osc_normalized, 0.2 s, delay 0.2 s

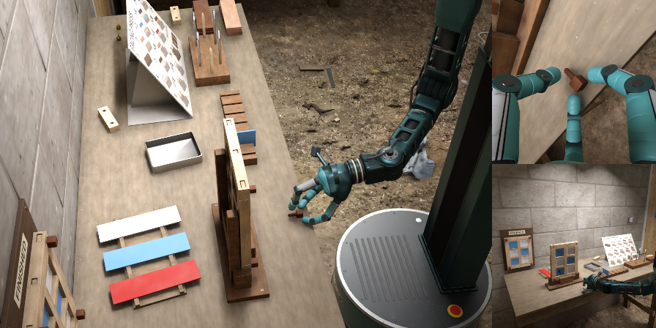R 452 206 823, 68 6 -73, -73 -5 -69, 37, tips 0 -27 152, 23 13 152, -23 13 153. Base. Camera 662 1165 1926, -6 -72 -70, -100 9 -2

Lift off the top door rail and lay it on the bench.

[-0.051, -0.004, 0.057, -0.001, 0.007, 0.000, 0.31, 0.000, -0.042, 0.000, 0.038, 0.020, 0.000, -0.035, 0.017, 0.000, 0.000, 0.000, 0.000]
